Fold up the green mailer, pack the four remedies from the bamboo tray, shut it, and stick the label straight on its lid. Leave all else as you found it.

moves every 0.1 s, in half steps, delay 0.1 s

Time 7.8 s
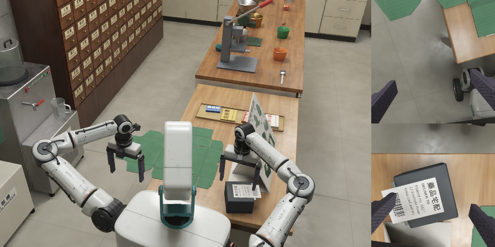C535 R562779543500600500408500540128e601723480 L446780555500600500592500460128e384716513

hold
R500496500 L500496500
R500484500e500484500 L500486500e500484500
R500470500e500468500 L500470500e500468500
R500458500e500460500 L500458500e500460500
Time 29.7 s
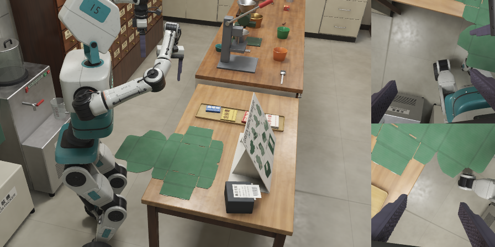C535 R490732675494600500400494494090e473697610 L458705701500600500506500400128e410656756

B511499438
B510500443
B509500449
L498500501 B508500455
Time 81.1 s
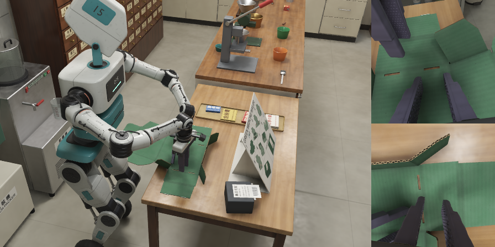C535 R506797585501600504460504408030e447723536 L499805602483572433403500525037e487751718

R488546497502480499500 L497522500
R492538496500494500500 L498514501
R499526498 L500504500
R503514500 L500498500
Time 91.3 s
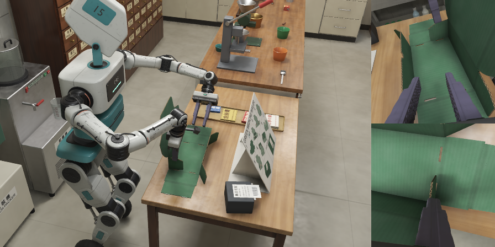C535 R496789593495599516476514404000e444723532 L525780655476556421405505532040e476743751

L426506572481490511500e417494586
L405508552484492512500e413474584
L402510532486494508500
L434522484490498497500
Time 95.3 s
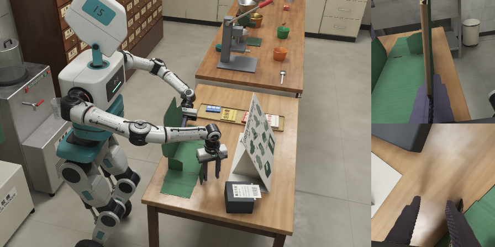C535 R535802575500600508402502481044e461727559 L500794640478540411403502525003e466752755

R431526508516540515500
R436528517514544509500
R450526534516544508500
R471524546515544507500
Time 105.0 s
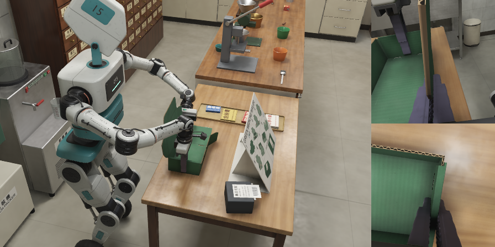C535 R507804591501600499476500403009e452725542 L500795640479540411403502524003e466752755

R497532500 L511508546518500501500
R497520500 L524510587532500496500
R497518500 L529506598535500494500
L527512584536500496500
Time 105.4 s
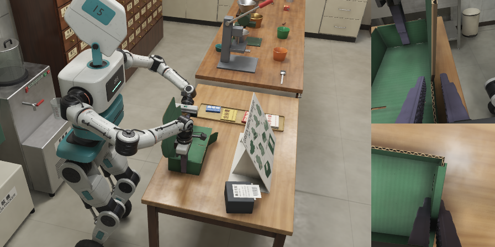C535 R507804591502600499476500403009e452725541 L502796650480551416403501524026e465747759

L540512545534502505500e533476484
R497516500 L554510503531504515500e563494444
L557506476530504520500e577500419
L550504463528502522500
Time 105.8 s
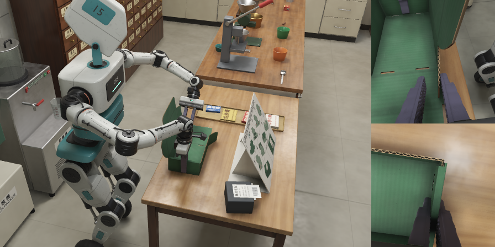C535 R508804591502600500476500403009e452725541 L512798660475571434404489525026e476741751

L539500444528504522500
L523498433530506520500
L501498430528506522500
L482502434525506524500
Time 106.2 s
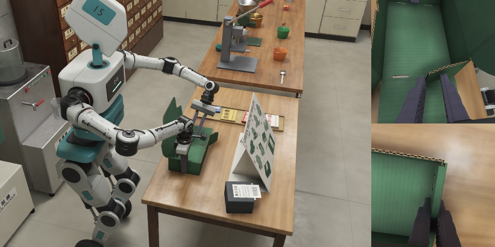C535 R508804591502600500476500403009e452725541 L519797648460578451408467523026e490739726

L465504446522506523500
L454504457518506521500
L456504473512504513500
L466504488506502505500
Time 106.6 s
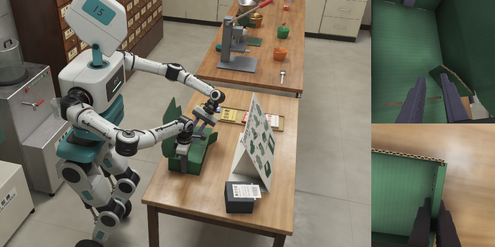C535 R508804591502600500476500403009e452725541 L510798637445576466417449521026e493739711

L479504495
L490502497
L496502498
hold
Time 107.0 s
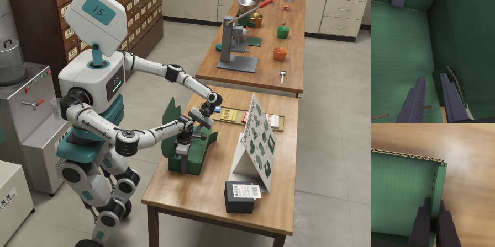C535 R508804591501600500476500403009e452725541 L506798637444576468417448520025e493740712

hold
L536478518502510486500e509468499
L570454541503522470503e514442502
R497516502 L579442557504526465503
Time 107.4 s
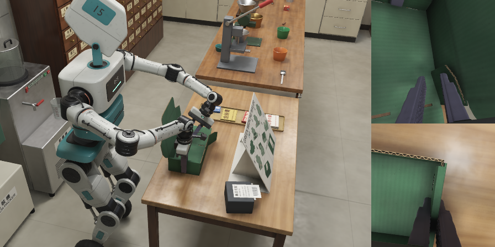C535 R508804590501600500476500403009e452725541 L512794639448580471415454525026e494734712

L574446557504526465510
L582456534503524463500
L595474508503524463508
L603488484506526464500
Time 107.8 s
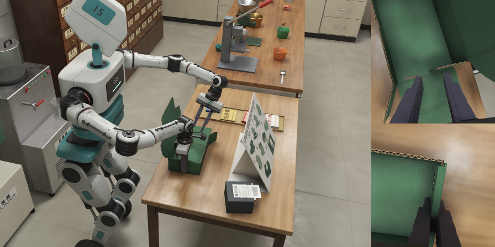C535 R508804591501600499476500403009e452725541 L527784649465592480411475539036e496726713

L606500469506526464500
L604510463504524462500
L597522466504524462500
L567552476503524463500e499512481
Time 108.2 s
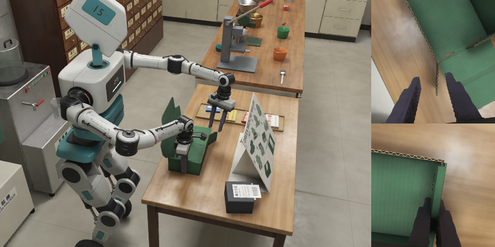C535 R508804591501600499476500403009e452725541 L549783644488599488417497556044e496720695

L531582485502522466500e505534544
L499596513505512486500e500544544
R496516501 L477590537508500511500e496540505
Re501500502 L459560542505484524500
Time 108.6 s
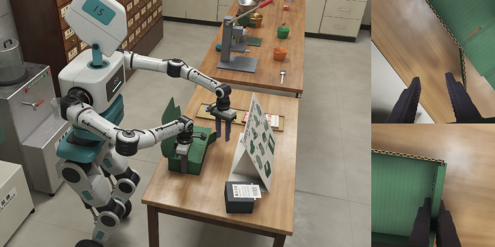C535 R508804591501600499476500403009e452725541 L557798642506599492427510568044e496725696

L442536535499472526500
L436532524491462521500
L435530516490456517500
L440526496489456515500
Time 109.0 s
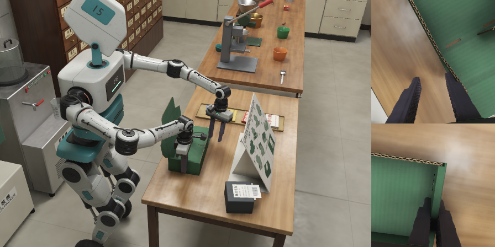C535 R508804591501600500476500403009e452724541 L546801649491599490415497552043e496728703

L456514473487454512500
L473498456499450508500
L485498452516444508500
L495500452525438507500e508482432
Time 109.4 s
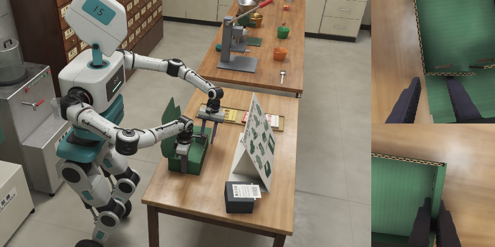C535 R508804591501600499476500403009e452724541 L536805645487597480402491518044e494733713

L499502458528434504500
L502504466527428503500
L506504474523424501500
L505504484516440501500
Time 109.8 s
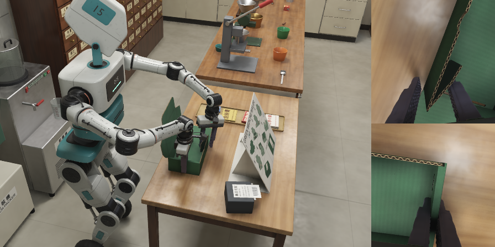C535 R508804591501600500476500403009e452724541 L535805636490599494407489466044e495730698

L504502495507466500500
L500502507493518500500
L497500520480572500500e507500554
L498498538472594498500
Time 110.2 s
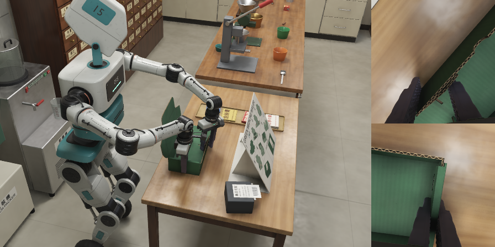C535 R508804590501600500476500403009e452724541 L536805635491599495411490455044e495730698

R497516502 L503498555466590498500
L507492567468582494500
L509480573475578489471
R497510502504500502500 L501468576482576486500
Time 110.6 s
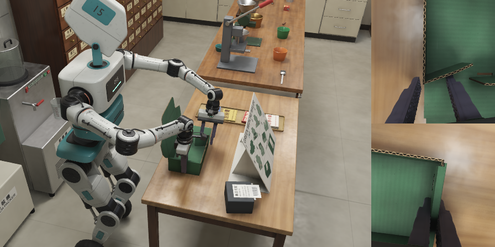C535 R508804590501600499476500403009e452724541 L536803648487597480403492523044e494732719

R497502502507500502500 L489458577486572481460e482480587
R497500502508500501500 L485460581486570478460e472478594
R497500502510500500500 L484470583487568479500e465486588
R497500500509500499500 L487484587487568479500e462496577
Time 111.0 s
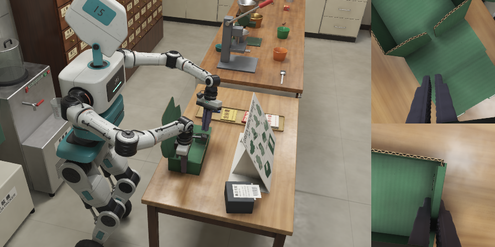C535 R507804591502600504476504403009e450725539 L534794666490596475430511571000e488728739

R497500500507500500500 L491496589489570478500e457496573
R498500501506500501500 L491508589489570478500
L490520584487570479500
L493548558486570478500
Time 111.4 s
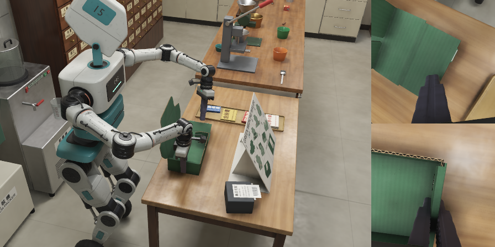C535 R507804590502600508476508403009e449725538 L532794685493595471478527594000e478728754

L496574525486568478500
L499562506492548486500
L500526500498520494500
hold
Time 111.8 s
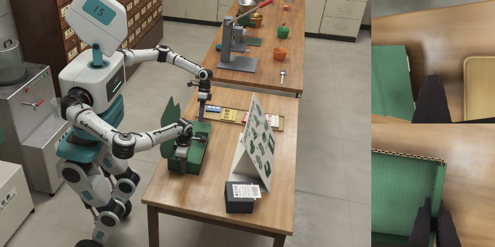C535 R507804591502600508476508403009e449725538 L531806691492594467521534592000e475733756

R501502502 L498500501
L500500500
R500502500 L497500482
L489496458498500501500
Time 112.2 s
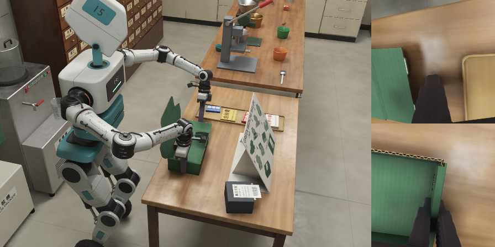C535 R507804591502600508476508403009e449725538 L531806691492594467522534591000e475733756

L488480457490500503500
L493460473479500505540
R498502501498500501500 L494444475470500507540e489490515
R500502503494502502500 L491432464466500508540e491488514
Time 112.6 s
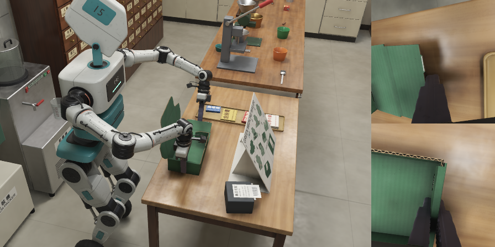C535 R507804590502600508476508403009e449725538 L529800683490590457521544587000e475732756

R500502503494502502500 L489432451464500509540
R500500503495500504500 L487442445463500510540
R500506503495500504500 L484462437464500509540
R500514503494500502500 L485478432464500509532
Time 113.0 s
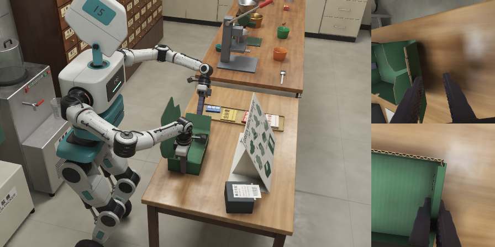C535 R507804590501600502476503403009e451725540 L526786672484574434517567572053e474734757

R500516503497500502500 L484496430470500507500
L485512429476500505500
L484520430e511524477
L486522433497500502500e513512478
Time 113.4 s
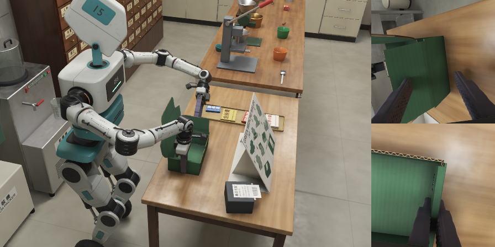C535 R507804591501600500476500403009e452725541 L522786656481558421514582556075e475740753

L487516438500500500500
L489512444504500499500
L490508455515500497500
R498516501 L493508470527502493468
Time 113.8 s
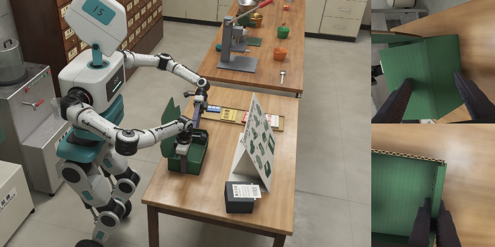C535 R507804591501600500476500403009e451725541 L519789644481560422514580558075e479741748

L499514488534502492500
L502520503537500493500
L504524509537500493500
L504524512536500491500e524468472
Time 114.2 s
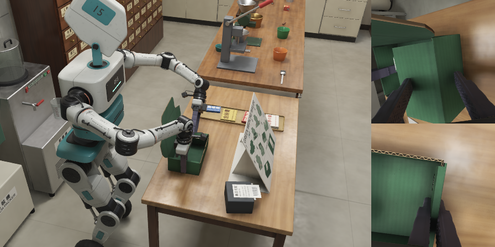C535 R507804591501600500476500403009e452725541 L519791641485576436518565573063e483736744

L503514508525500494500
hold
L502508503503500500500
hold
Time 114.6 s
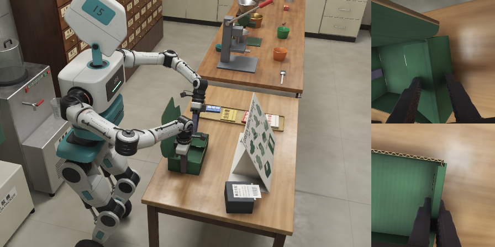C535 R507804591501600500476500403009e452725541 L519794643488586451520551584043e487732739

hold
L501514502518500497500
L500522500532500494500
L499528496536500491500
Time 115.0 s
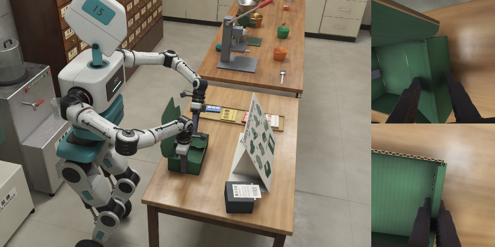C535 R507804591501600500476500403009e452725541 L519794643489589455521546586043e488731738

L500532497537500493500
L503532500537500493500
L503530500536500491500
L501524502533500491500
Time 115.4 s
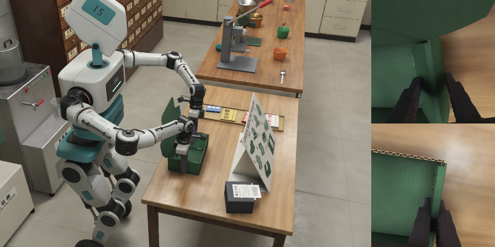C535 R507804591501600500476500403009e452725541 L519800642495598480523520595043e493728725

L504518505528500494479
L505510511518500497500
L505504514506500498460
L505500516500500500460
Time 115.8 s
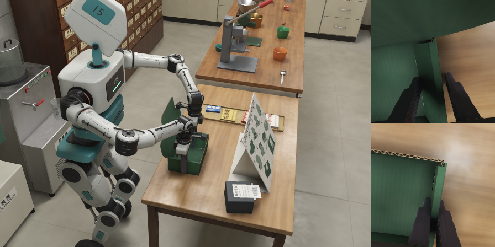C535 R507804591501600500476500403009e452725541 L519804644500600500524500597043e495726714

L505498514500500500460
R498516494 L505500514503498500473
R497516492
L502504499500500500500
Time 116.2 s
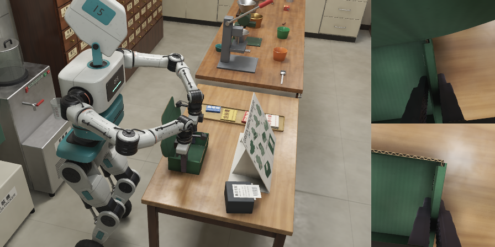C535 R507804592501600500476500403009e452725542 L520803646500600500523500597009e495726716

hold
hold
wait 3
L501510494e502496493
L501520494
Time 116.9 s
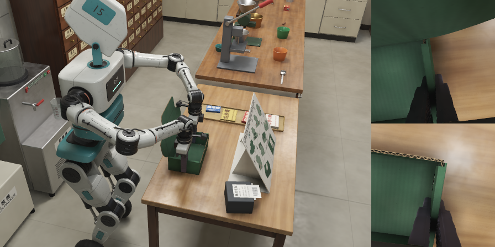C535 R507804592501600500476500403009e452725542 L520803646500600500523500597009e495725716

L502528496
L500536497
L500544497
L500548497
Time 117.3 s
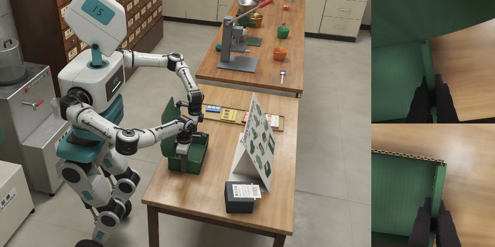C535 R507804592501600500476500403009e452725542 L520803646501600500524500597009e495725716

L500548497
hold
L498530497
L498518497
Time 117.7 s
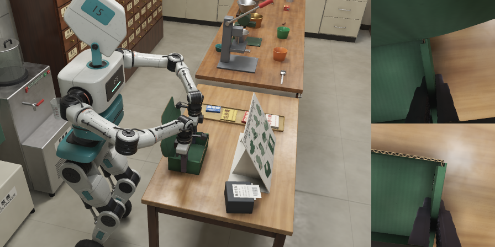C535 R507804591501600500476500403009e452725542 L520805646502600500523500597009e495726716

L498516497
hold
R498516494 L499516498
R498516494500500503500
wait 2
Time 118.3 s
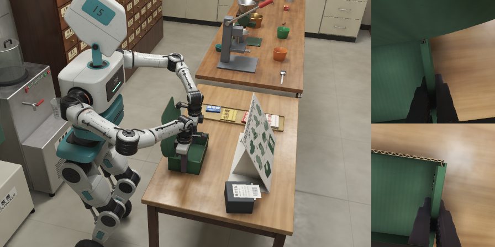C535 R507804591501600500476500403009e452725542 L520805646502600500523500597009e495726716

R498516494500500503515 L499516498501500504515
hold
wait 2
L498516497
L499504498
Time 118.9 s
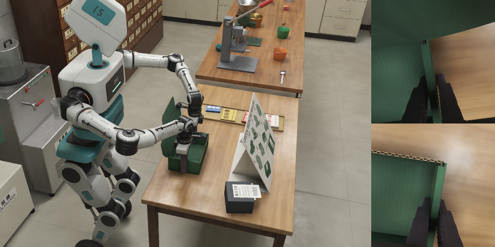C535 R507806591501600500476500403023e452725542 L520806646501600500524500597024e495727716

R498492501 L498492501
R498456504 L500456500
R500418503 L502416499
R501404502500498500500e498452494 L500404500
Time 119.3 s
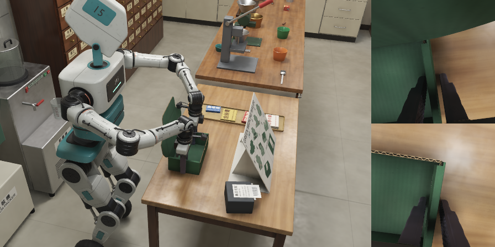C535 R507802591500600500476500403024e452724541 L520803646500600500524500597024e495725716

R500414503500498500476e500454497 L498416501500500500476
R500452503e502474499 L499452498
Re500494503 L500488497
R500504500 L500504497
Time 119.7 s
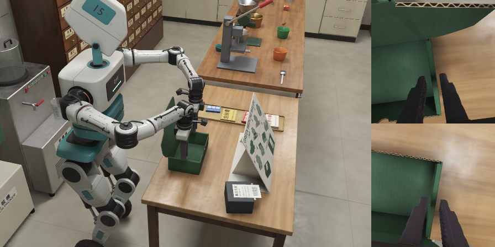C535 R507785592501600500477500403011e452715540 L520785646500600500523500597024e496717717

R502506499 L500506497
R500512500 L500512500
R500522500 L500522500
R500526500 L500526500
